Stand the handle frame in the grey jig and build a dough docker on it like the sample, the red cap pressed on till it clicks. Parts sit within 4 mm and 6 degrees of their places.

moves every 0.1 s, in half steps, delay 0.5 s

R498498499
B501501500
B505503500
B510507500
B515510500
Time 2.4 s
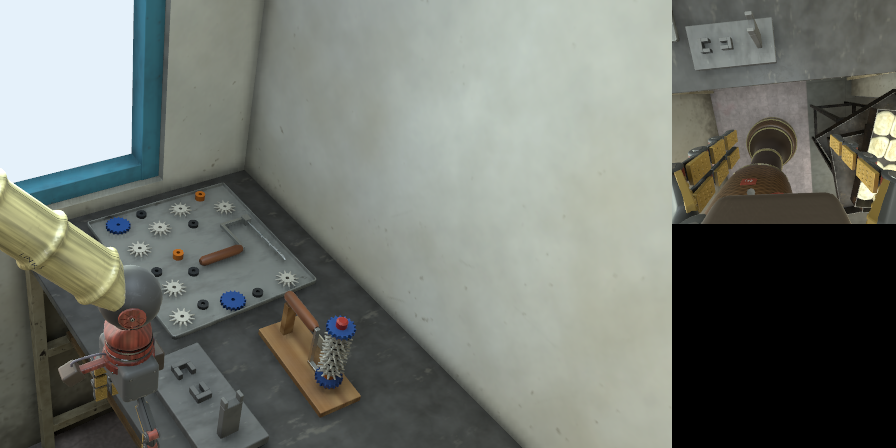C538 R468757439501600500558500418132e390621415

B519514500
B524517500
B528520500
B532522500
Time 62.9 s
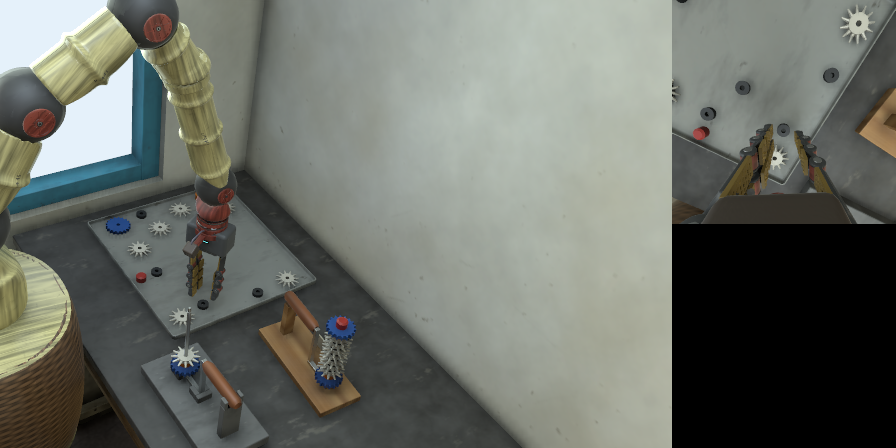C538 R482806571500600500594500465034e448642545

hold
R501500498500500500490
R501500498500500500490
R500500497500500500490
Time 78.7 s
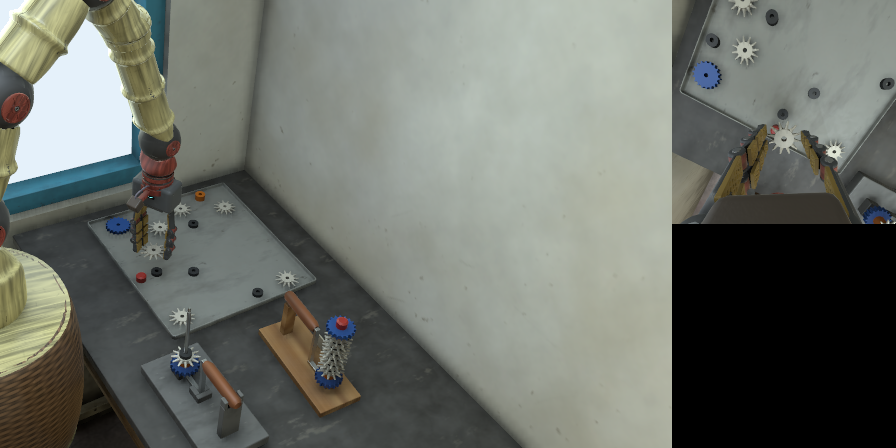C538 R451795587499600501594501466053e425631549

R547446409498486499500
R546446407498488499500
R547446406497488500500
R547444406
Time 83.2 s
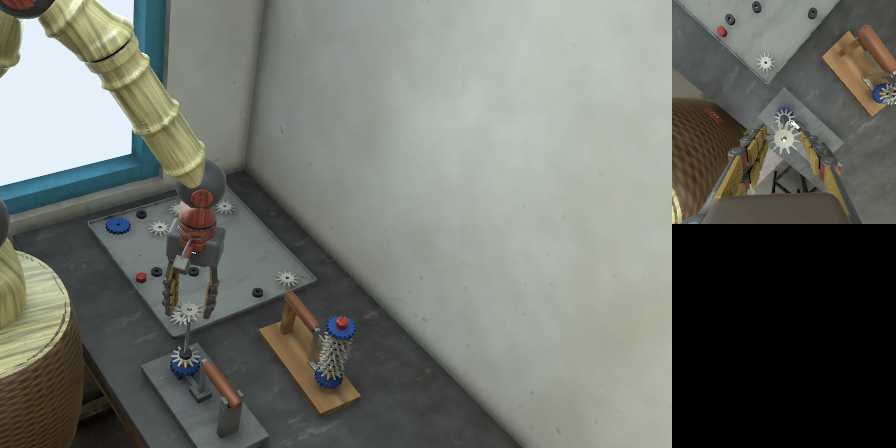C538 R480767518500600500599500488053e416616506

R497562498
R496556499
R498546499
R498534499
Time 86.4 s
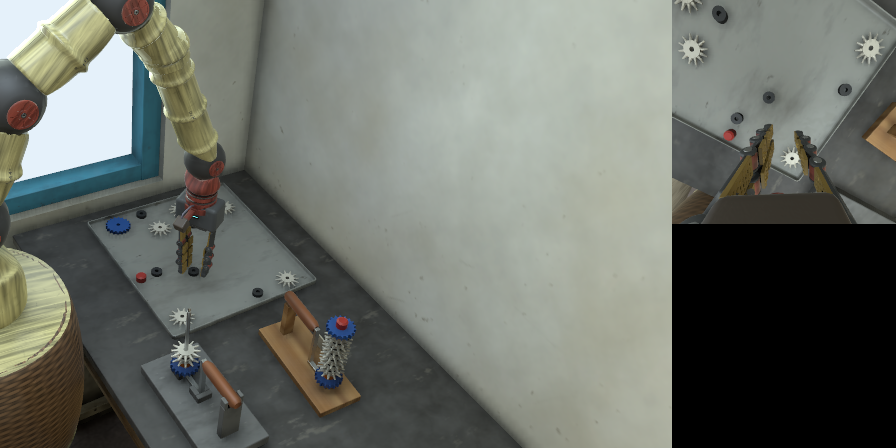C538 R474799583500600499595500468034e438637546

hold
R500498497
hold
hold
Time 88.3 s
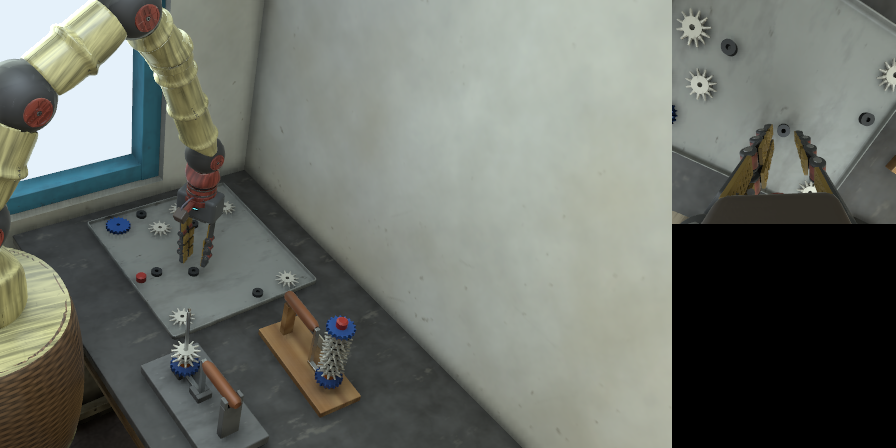C538 R473806597500600500593500464034e440646558

hold
hold
R500500497500500500467
hold
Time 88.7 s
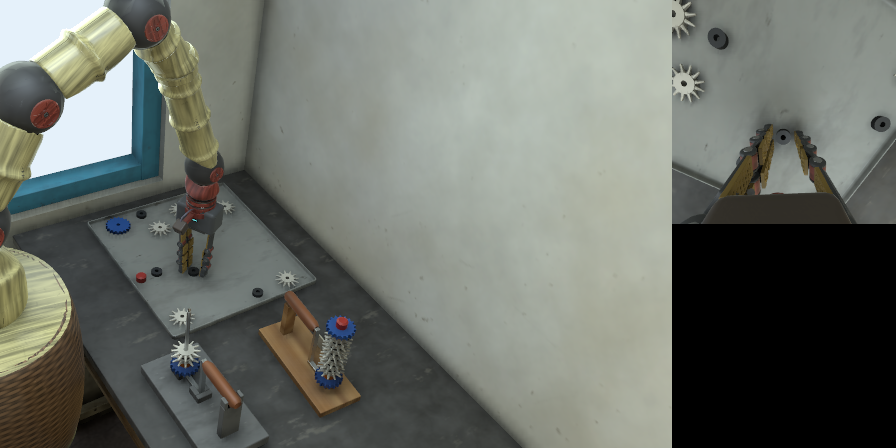C538 R473815597500600500593500464034e443651561

hold
hold
hold
hold
hold
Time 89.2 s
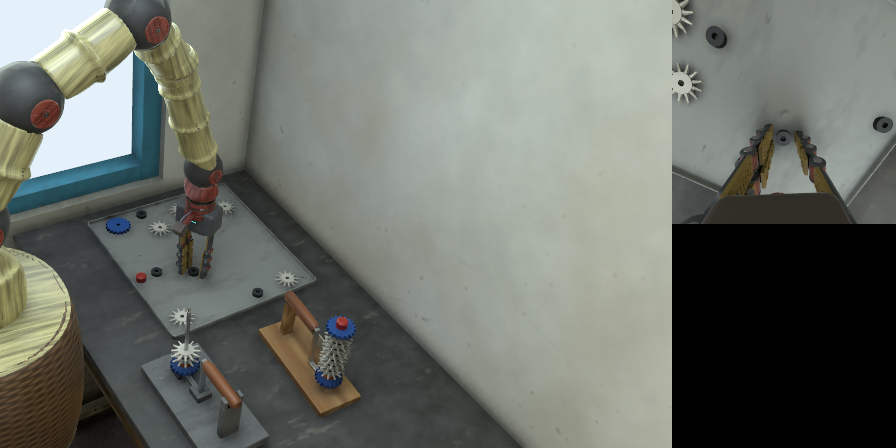C538 R473815597500600500593500464033e443651562

hold
hold
hold
hold
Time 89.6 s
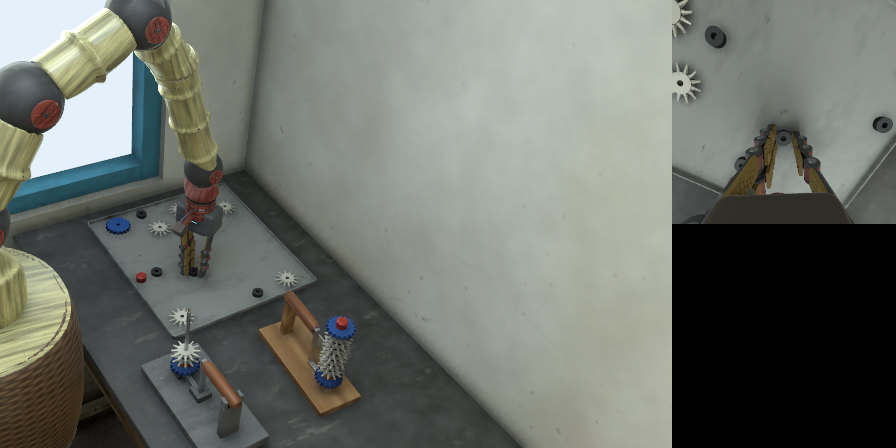C538 R473815597500600500593500464023e443651562

hold
R499472494
R500444486
R506426460
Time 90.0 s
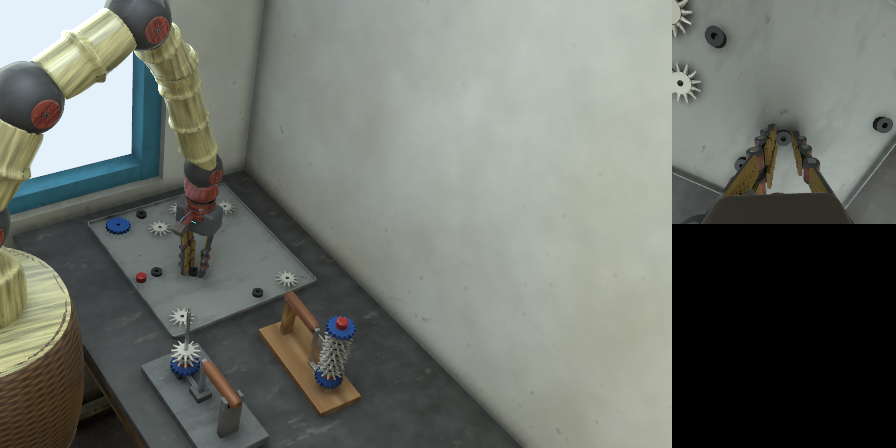C538 R473815597500600500593500464022e443651562

R510428431
R512434413
R513436409
R512438410
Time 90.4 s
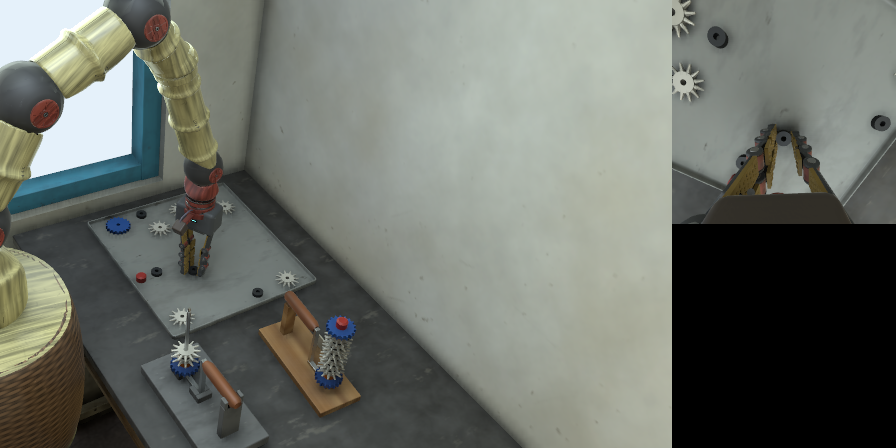C538 R473813596500600500593500465022e442650561

R513438412
R512438410
R513436409
R513436409
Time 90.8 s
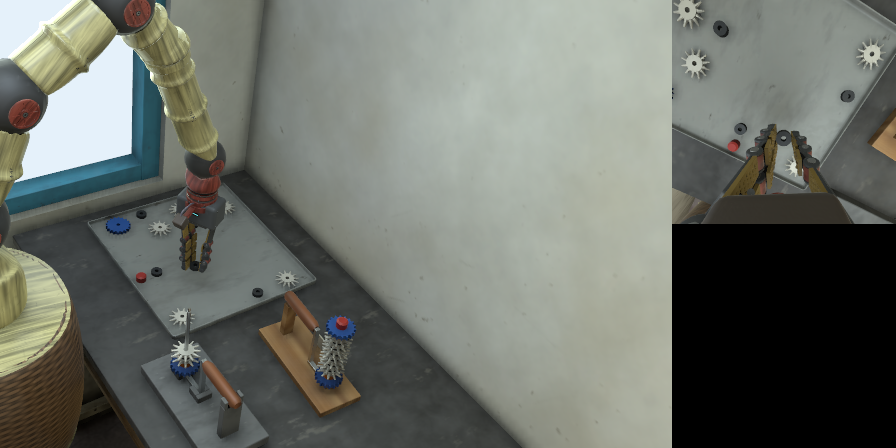C538 R475798582500600501593500465022e438638548

R515436410
R515438410
R515438410
R513438412
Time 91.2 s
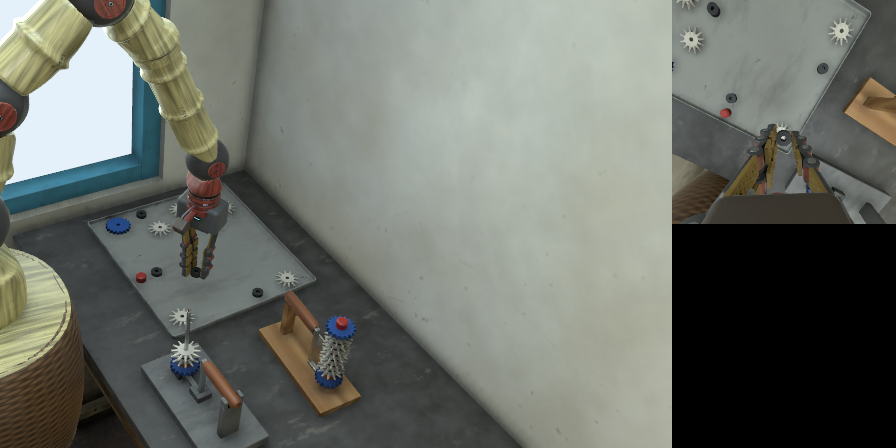C538 R478786564500600501593500464022e433628533

R512440413
R510450426e475480470
R509460445
R506476470
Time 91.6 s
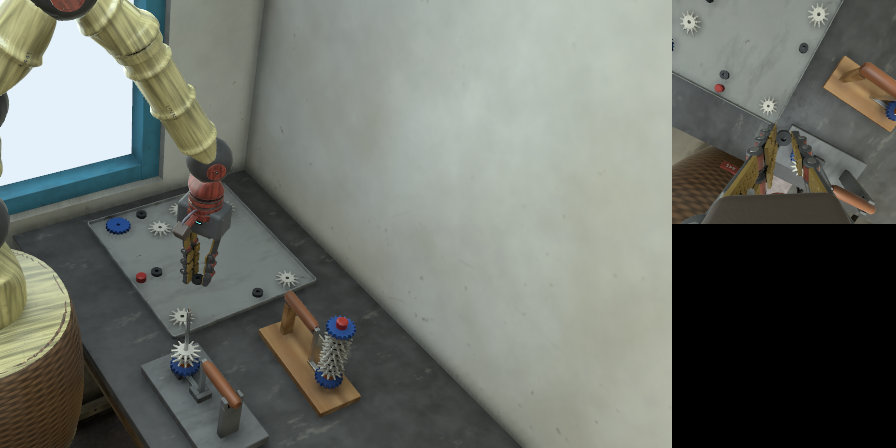C538 R481773545500600501593500464022e425621519

hold
hold
hold
hold
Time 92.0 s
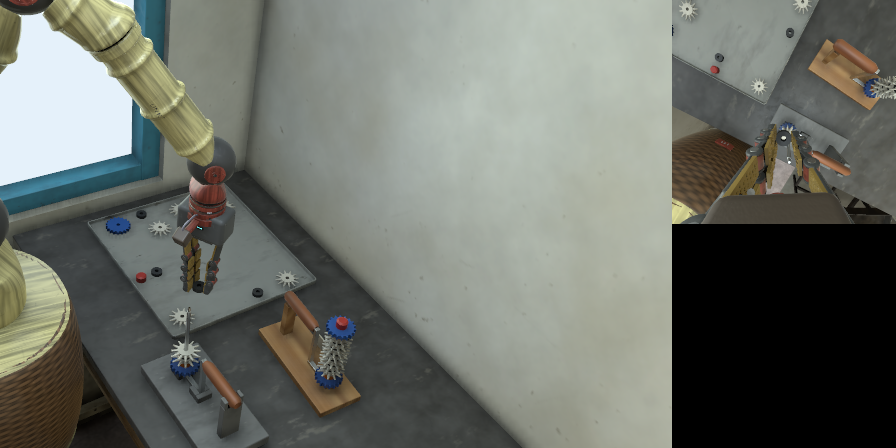C538 R483762529500600501593500464022e416616509

hold
hold
R498498499
hold
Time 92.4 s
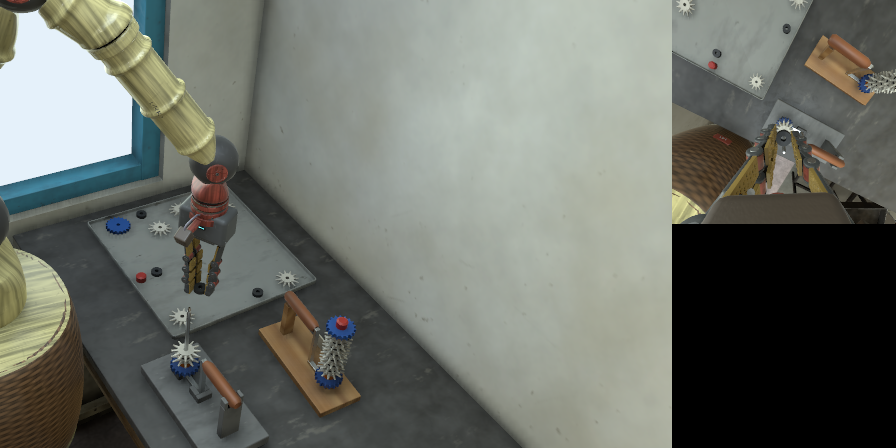C538 R484760526500600500593500465022e414615508

hold
hold
hold
hold
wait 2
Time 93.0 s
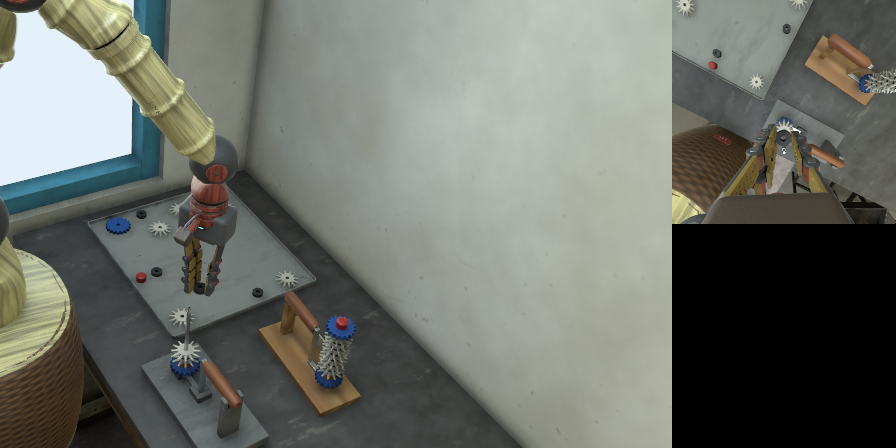C538 R484760526500600500593500464022e414615508

hold
R489498480
R482498460
R479502453
R483508461500500500500
R491516479
R496520492
R500518500
R500512500
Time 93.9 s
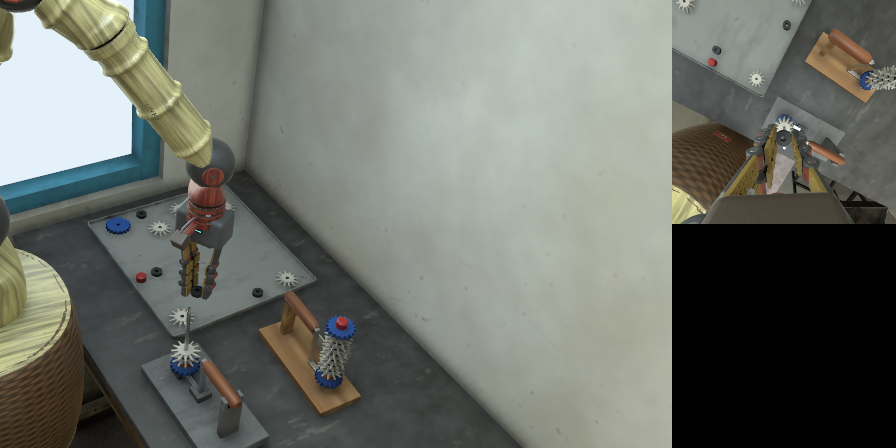C538 R482761523500600500594500465022e412614506

R496508499
R494504498
R497504498
R498502499
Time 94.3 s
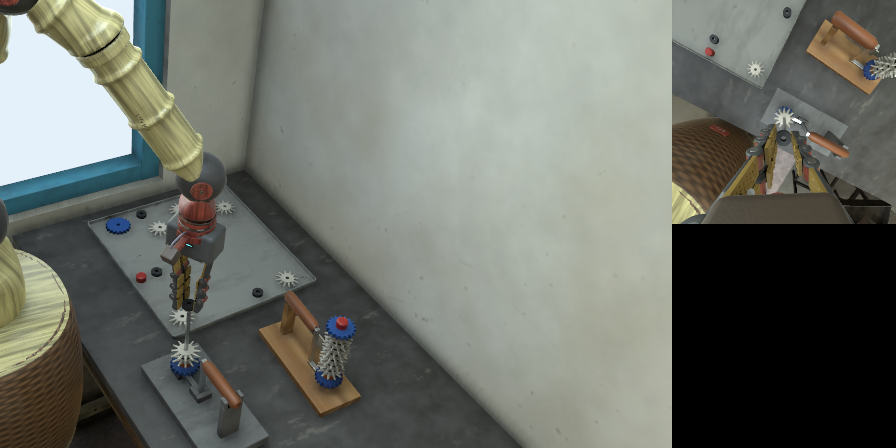C538 R480764518500600500593500464022e414615505

R500504500
hold
hold
hold
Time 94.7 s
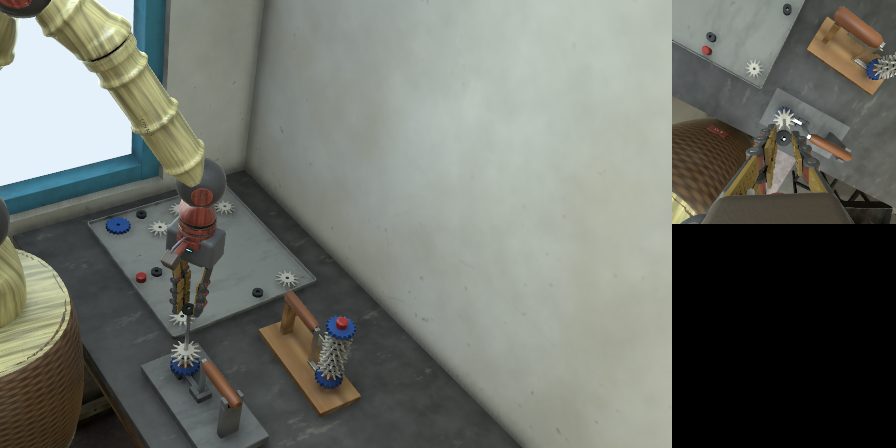C538 R480766518500600500594500465022e415615506

R497496498
R497492498
R500492497
R501496498
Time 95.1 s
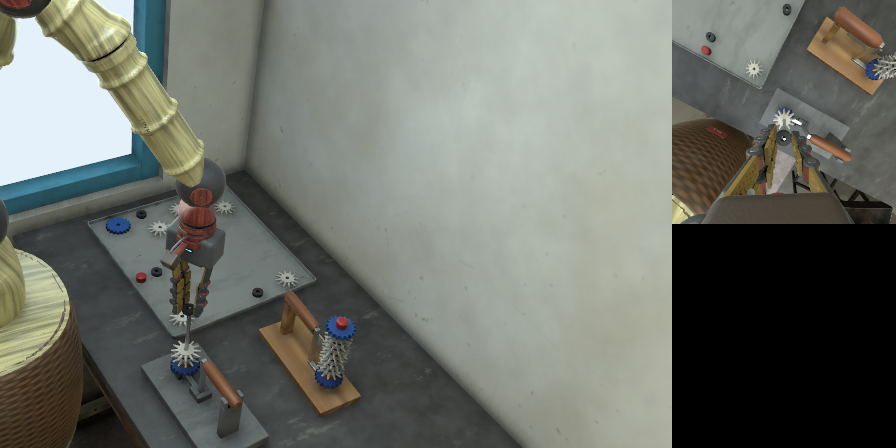C538 R480767518500600500594500465022e416616506

R501500498
R498502499
R498504499
R496504499
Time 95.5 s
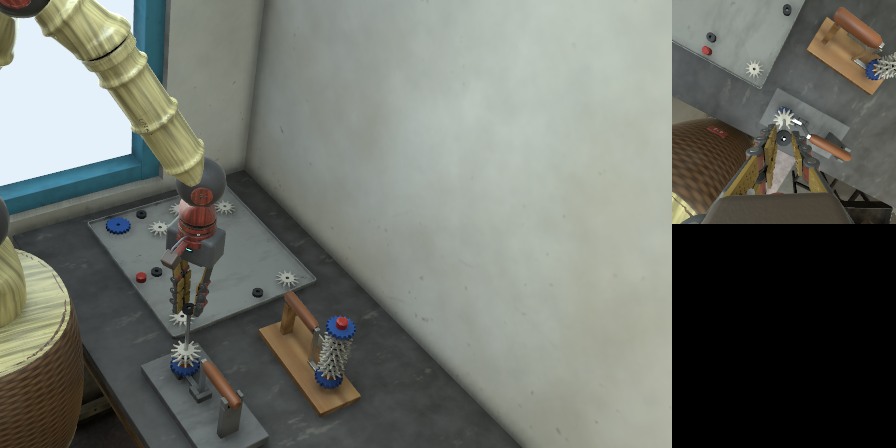C538 R480766518500600500594500465022e415615506

hold
R498498499
hold
hold
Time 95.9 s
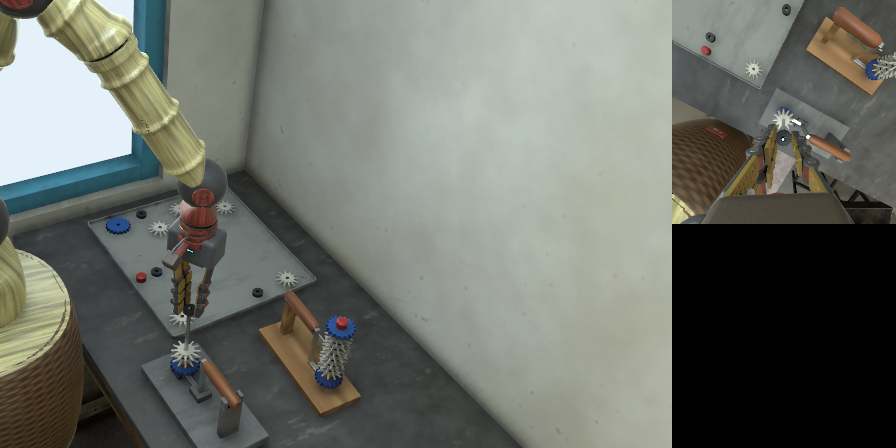C538 R480767518500600500594500465022e416616506

R498524499
R498552499
R498572499
R498574499
R497570498
R497564498
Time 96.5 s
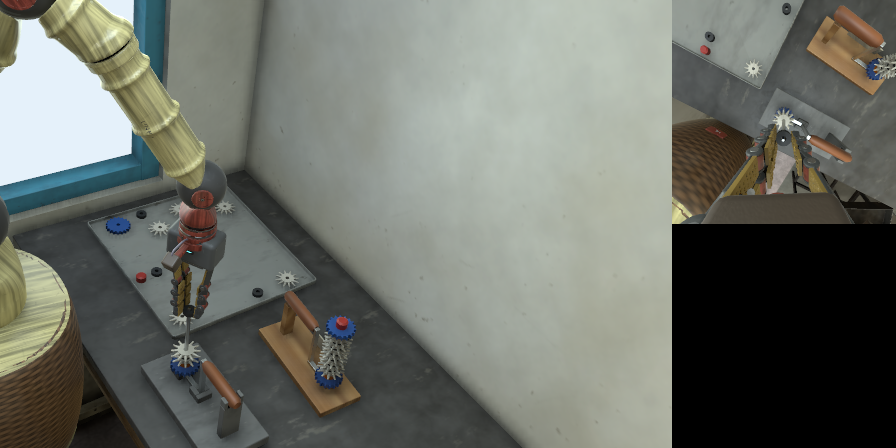C538 R480767518500600500594500465022e417616506

R496546499
R496530499500500500511
hold
R498502499
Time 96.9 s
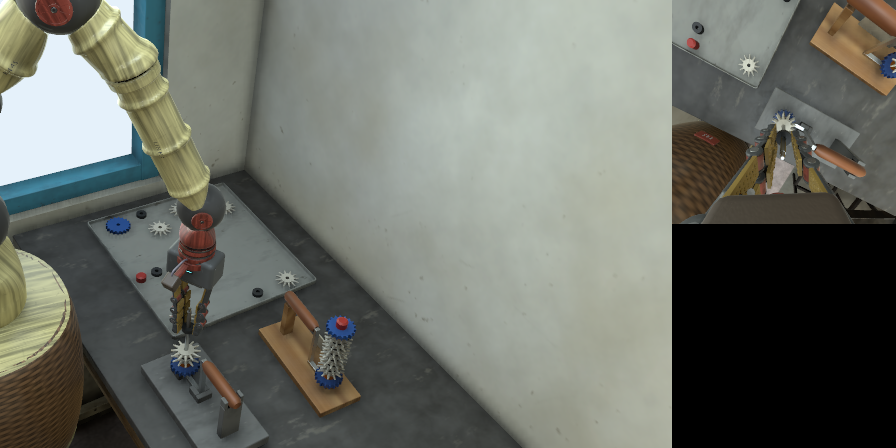C538 R480781518499600500594501465022e429621508

hold
hold
hold
hold
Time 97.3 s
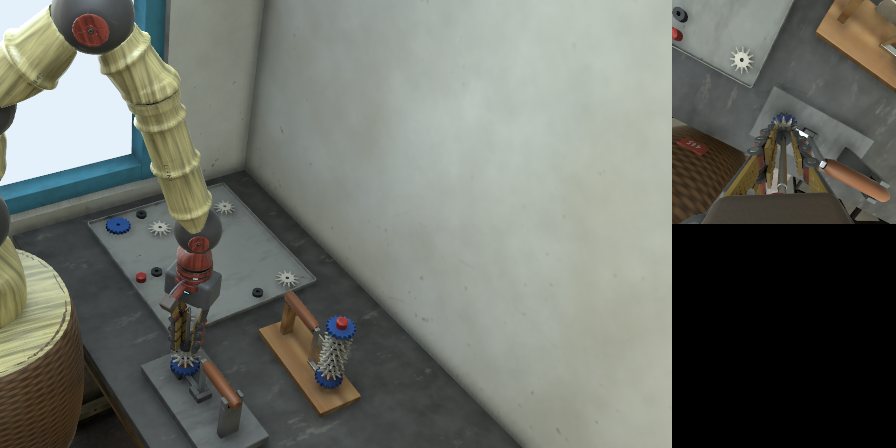C538 R480791518500600500593500465022e438627510

hold
R499474504
R504454515
R512452545
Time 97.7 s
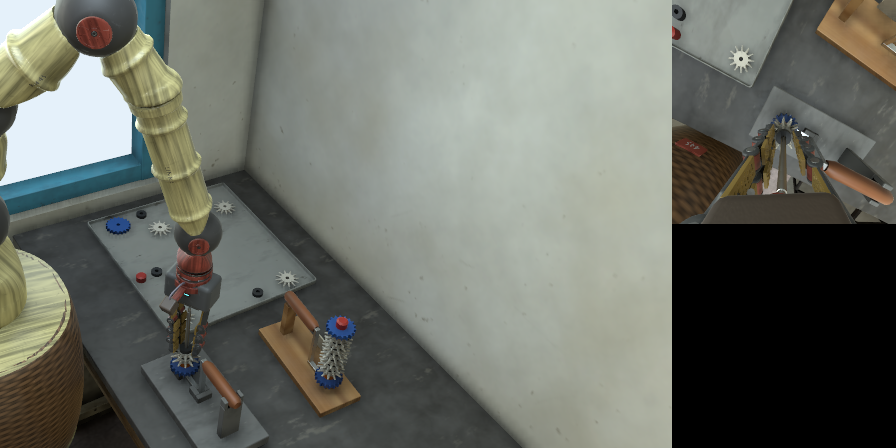C538 R480793518500600500594500465032e439628510

R516468575500500500531
R504490598500502500500
R483506603500504500500
R466514603500506500500
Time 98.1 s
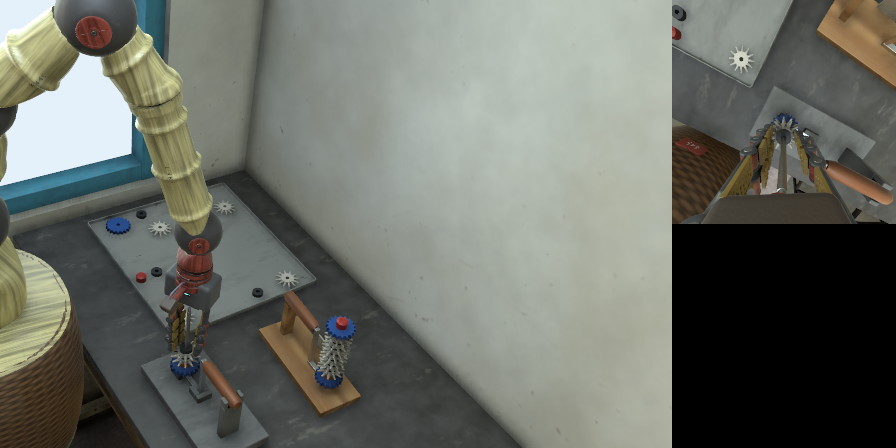C538 R480791518499600500594501465033e438627510

R460516602503506500500
R457518602503506500500
R460518602503506500500
R460518602502506501500
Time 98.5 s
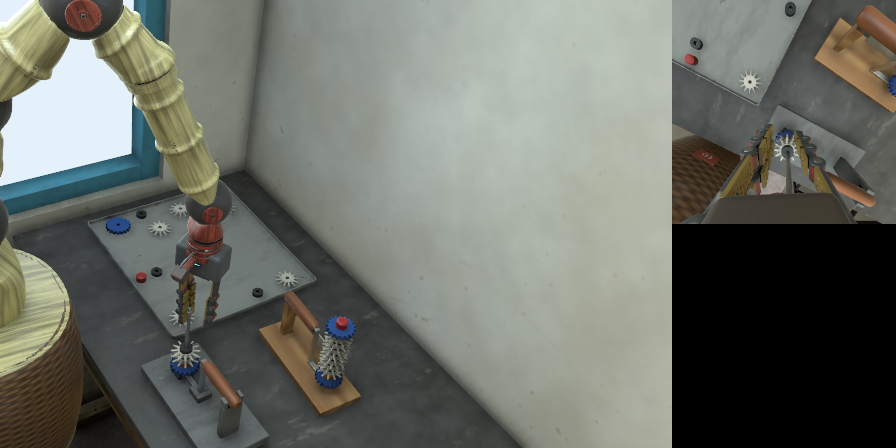C538 R483784532500600499593500464033e433624516

R460518602503506502500
R460520602504506501500
R461520600503506500500
R461518600502506501500
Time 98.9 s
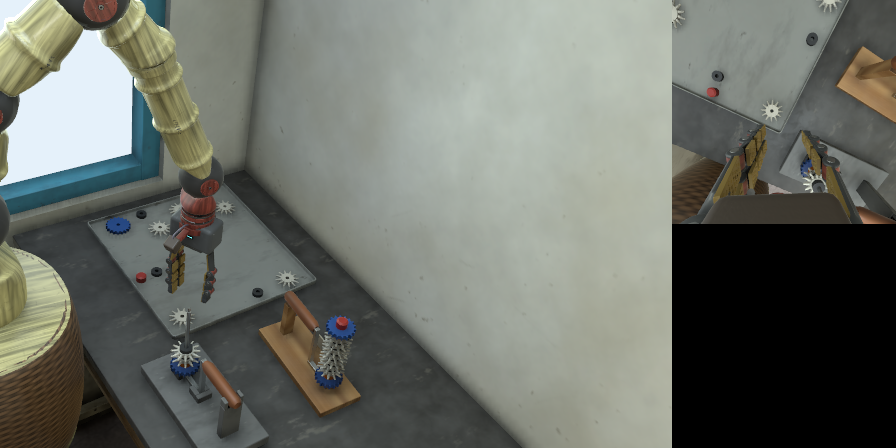C538 R476788554500600499592499460062e433627528

R463518601502506501500
R463518601502506501500
R461518600504506501500
R461518600504506501500
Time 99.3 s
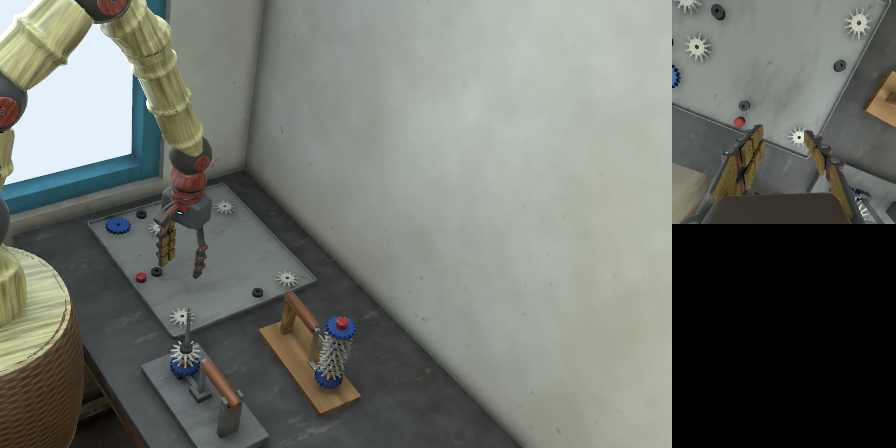C538 R468792576500600499590499456064e431631541

R461518600502506501500
R463518601502504501500
R465520598
R473524574
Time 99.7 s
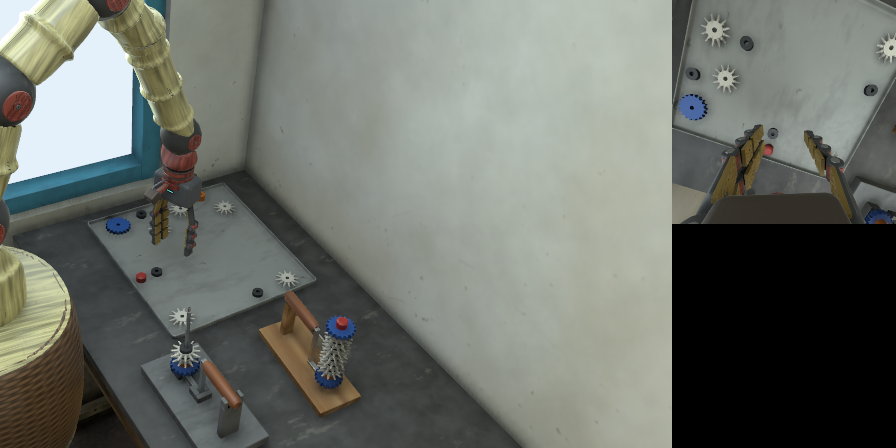C538 R460797597500600499588499452064e428637554

R481528548
R491518520
hold
hold
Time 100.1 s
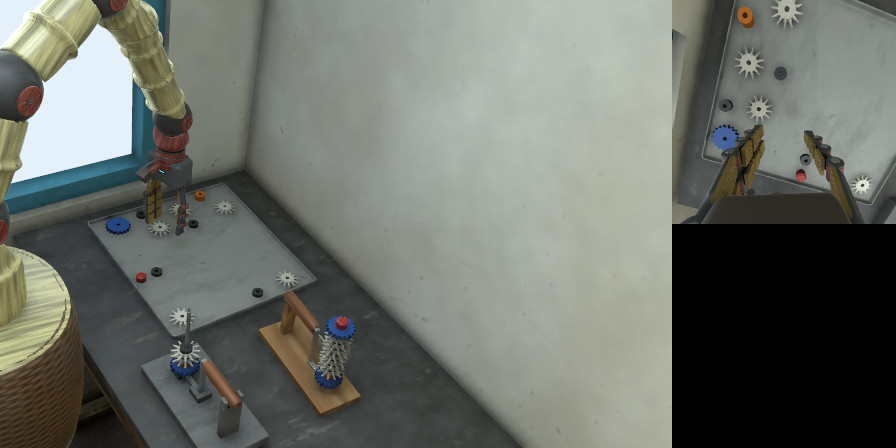C538 R452801619500600499586499449064e424644567

hold
R500498497
hold
hold
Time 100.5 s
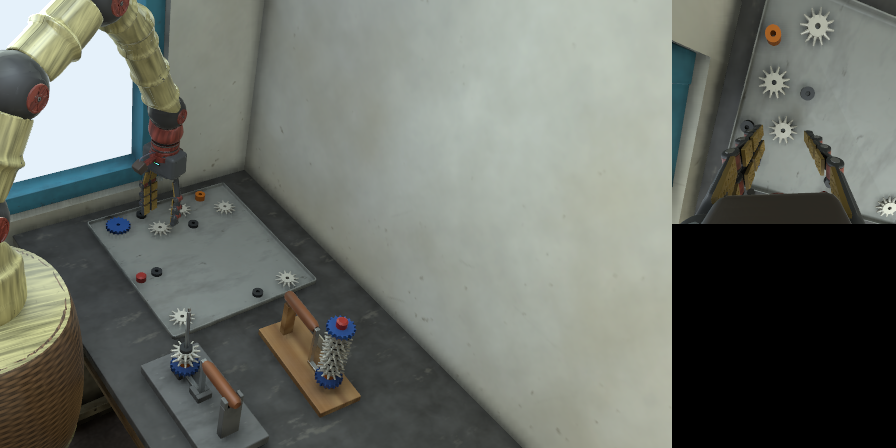C538 R447806631500600499586500449064e423651575

hold
hold
R502496497
hold
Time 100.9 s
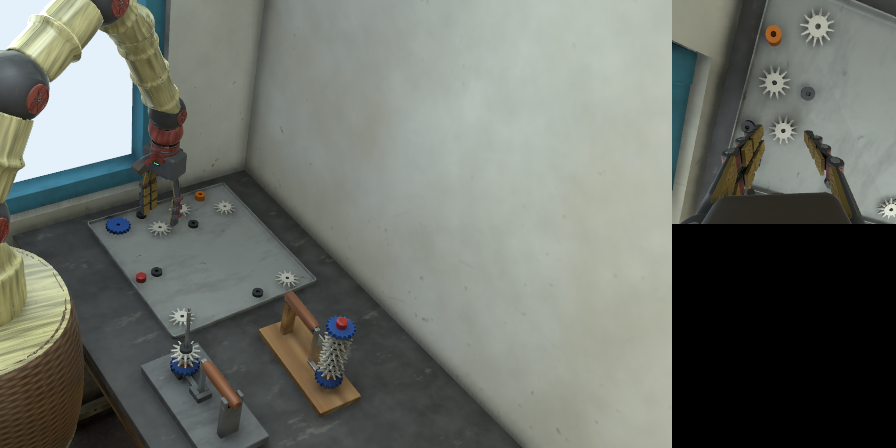C538 R447806631500600500586500449064e423651575

hold
hold
R497512498500502500500
R497528498500504500500
R498536496
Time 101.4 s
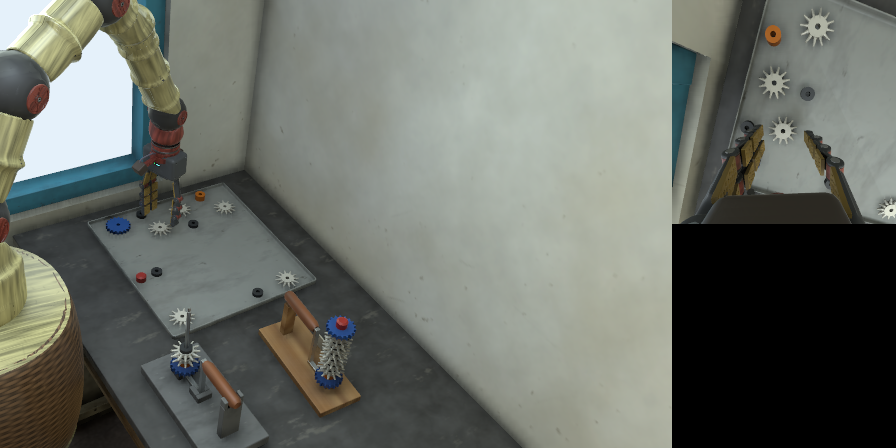C538 R448806631500600500586500449064e423651575

R500530497
R498524496
R500514497
R500504497
hold
